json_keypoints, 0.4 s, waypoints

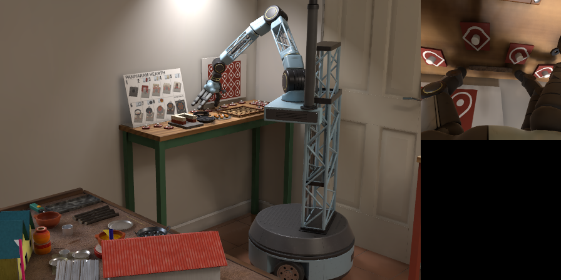R 699 -288 31, 28 -11 -95, 38 93 0, 107, tips 0 -66 176, 30 125 157, 0 64 178, -30 122 159. Base. Camera -699 3164 770, 36 -90 -25, -93 -37 0
{"arm": {"points": [665.7, -274.2, 144.9, 675.4, -346.4, 30.5, 723.4, -229.3, 30.6], "thumb": [0.0, -66.0, 176.3], "index": [30.3, 125.0, 156.7], "middle": [0.0, 63.8, 178.3], "ring": [-30.3, 122.0, 159.4]}, "base": [0.0, 0.0, 0.000]}

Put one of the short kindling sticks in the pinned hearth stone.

{"arm": {"points": [665.2, -273.6, 136.7, 679.6, -336.1, 22.6, 719.2, -239.2, 22.5], "thumb": [0.0, -60.5, 176.2], "index": [30.3, 125.7, 156.5], "middle": [0.0, 57.8, 178.0], "ring": [-30.3, 125.8, 155.7]}, "base": [-0.3, 0.0, 0.000]}
